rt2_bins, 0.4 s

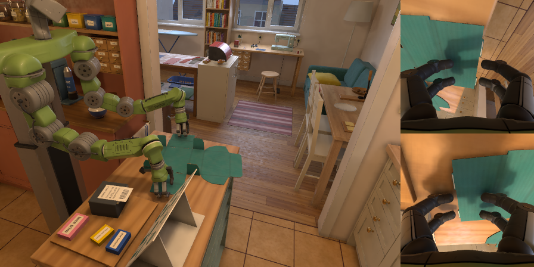R 613 -193 7, 18 10 -98, -6 99 9, 45, tips 19 -30 131, 18 30 130, -18 30 130, -18 -30 130. L 585 284 5, 20 -18 -96, -6 98 -19, 45, tips 19 30 131, 18 -30 131, -18 -30 130, -18 30 131. Base. Camera 883 -1007 808, -13 85 -51, 98 17 3

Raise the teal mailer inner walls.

0 126 138 128 128 128 128 165 128 128 128 128 128 128 128 128 128 128 128 128 128 118 128 128 128 128 166 128 128 128 128 128 128 128 128 128 128 128 128 128 128 128
